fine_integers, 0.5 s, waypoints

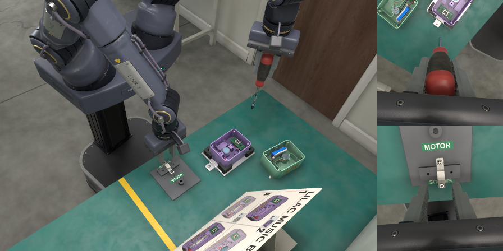R 421 -161 870, 0 0 -100, -17 -99 0, 32. L 535 96 1110, 0 0 -100, -93 -36 0, 29. Base. Camera 769 -506 1624, -39 49 -78, 75 66 4
42050,-16116,86979,-31268,2659,58,3187,53525,9630,111018,-25905,17755,8,2882,0,0,0

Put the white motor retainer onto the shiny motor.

42773,-16382,83343,-31331,2777,-30,3187,53526,9634,111051,-25910,17759,4,18,-8,15,2
